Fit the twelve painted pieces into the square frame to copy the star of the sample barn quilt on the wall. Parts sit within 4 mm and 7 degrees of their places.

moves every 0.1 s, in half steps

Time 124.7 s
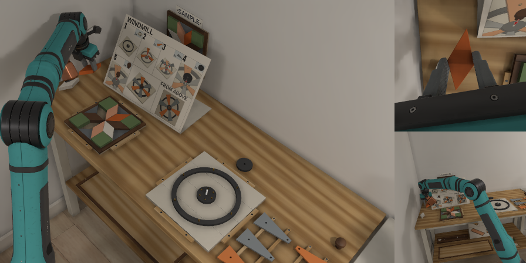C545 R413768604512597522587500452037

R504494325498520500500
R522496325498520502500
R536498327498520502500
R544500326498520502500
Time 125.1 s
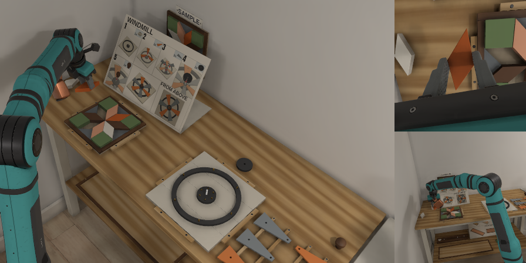C545 R417768577514597521582501442037

R545502330498522500500
R540512341498520500500
R530522360498518500500
R519536391498514500500
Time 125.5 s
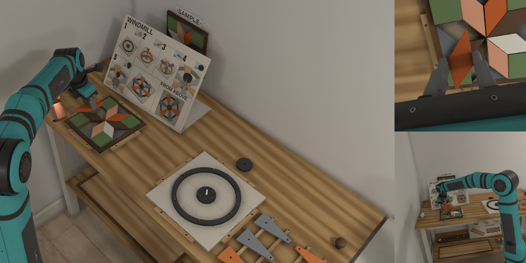C545 R423770552516597519575501434037

R512544423498510500500
R507542454
R502534476500504500500
R501520490
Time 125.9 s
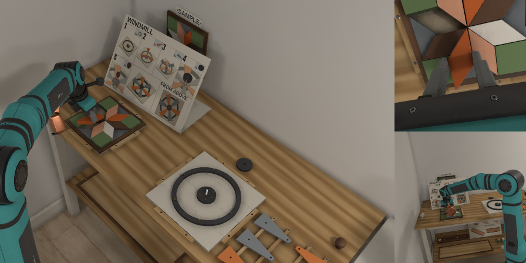C545 R424777545517597518573500431037

hold
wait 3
R498498498
R498502500
R498506500
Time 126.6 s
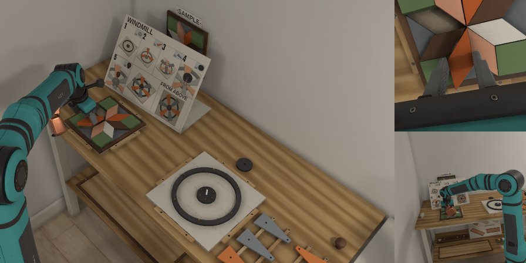C545 R424778545517597518572500431037

R500510500
R500510500
R500510498
R500508498500502500500
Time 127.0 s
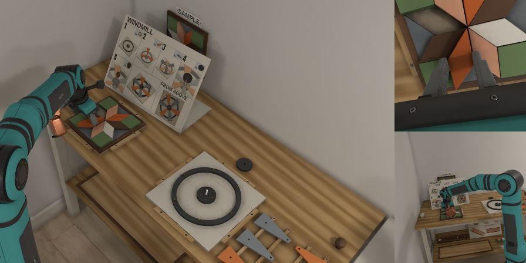C545 R424780545517597518572500431037

R500506498
R500504500
R500502498
R500502498
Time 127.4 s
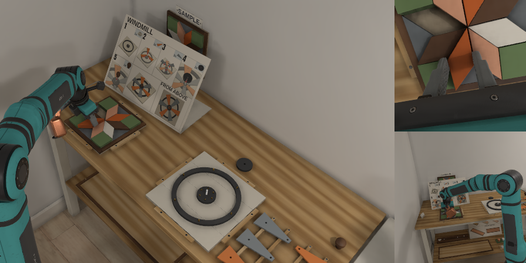C545 R424781545517597517572500430037

R500502498
R500504498
hold
hold
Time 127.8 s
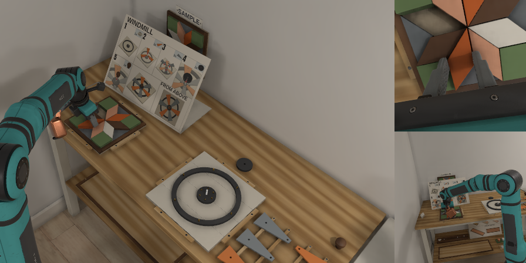C545 R424782545517597517572500430037

hold
hold
R498498498500500500510
R498498498500500500508
hold
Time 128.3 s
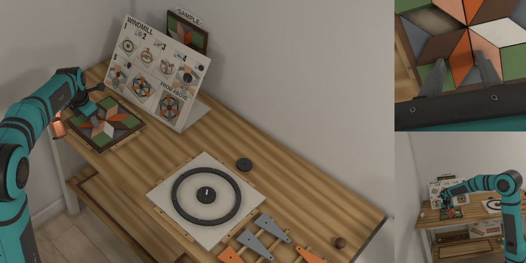C545 R424783545517597517572500430047

hold
R500490498
R500478498
R495464508500498500500
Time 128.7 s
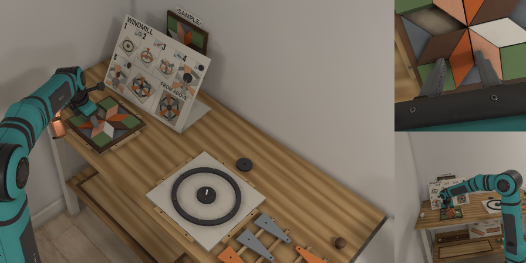C545 R424782545517597517572500430045

R485454525500494500500
R470456553500488500529
R458464582500482500500
R445474609500476500500
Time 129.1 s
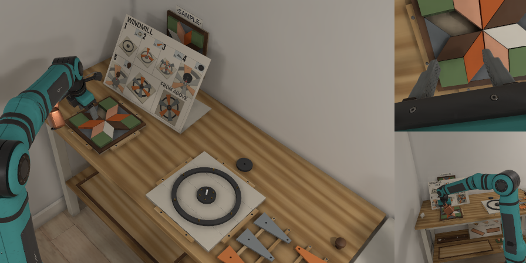C545 R420775552516597518575500434074

R433486630500472500500
R425492641502468500500
R423496647502466500500
R425496643502468500500
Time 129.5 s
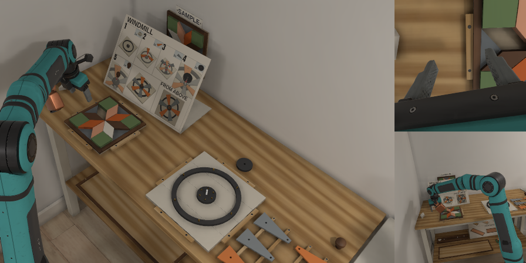C545 R409774574513597520585500448074

R430498632502470500500
R440498613502474500500
R451496591502480500500
R463498567502486500500
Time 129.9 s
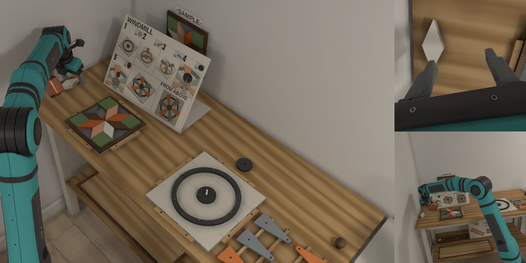C545 R399774594510597521592500461074

R475500544
R485502525502496500500
hold
R498498502
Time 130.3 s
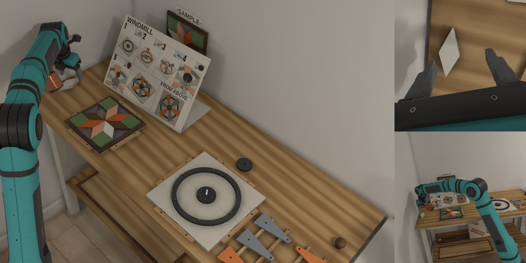C545 R396774600509597522593500464074

hold
hold
R498514504
R493528511
R493542513
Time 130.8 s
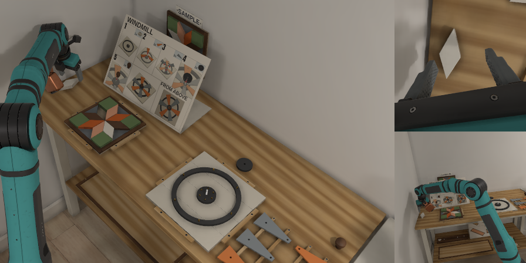C545 R395776601509597523593500465074

R493546509
R496540504
R498530500
R498520498
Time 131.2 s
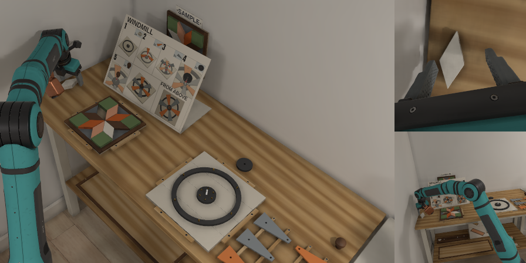C545 R395784603509597523593500465074

R500512498
hold
hold
R498498498500500500460
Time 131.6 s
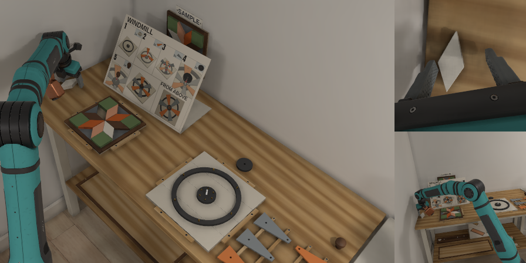C545 R395785603509597523593500465074

R498498498500500500460
R498498498500500500469
hold
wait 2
R500494498
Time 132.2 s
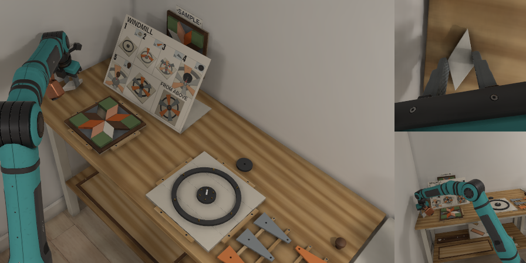C545 R394786603509597522593500465037

R500486498
R500472498
R500454496
R500444496
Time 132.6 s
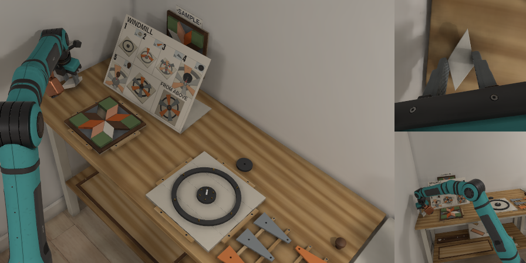C545 R395782602509597522593500465037

R500454496
R500470498
hold
hold
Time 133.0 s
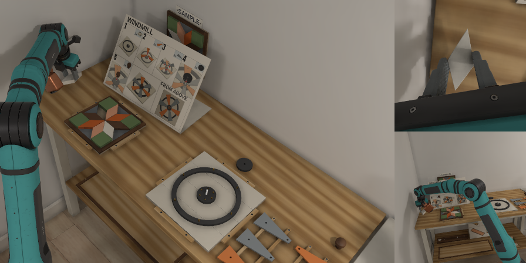C545 R395777602509597522593500464037

hold
hold
R503490494500512500500
R507482489500528500500
R516478478500548500500
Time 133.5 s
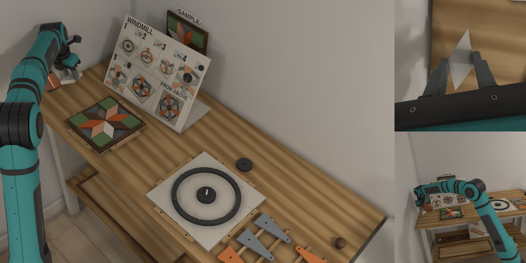C545 R395776602510597521590500456037

R528478463500566500500
R541482448500584500500
R553488435500598500500
R564494422500606500500
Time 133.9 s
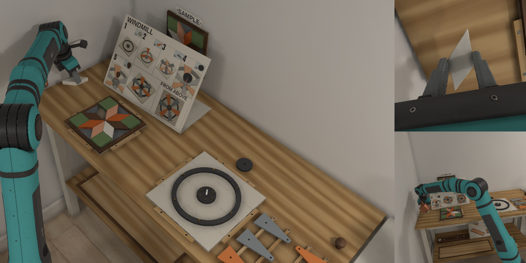C545 R402774594519597514561500420037

R573496411500610500500
R578496405500612500500
R580496404500612500500
R580496404500612498500
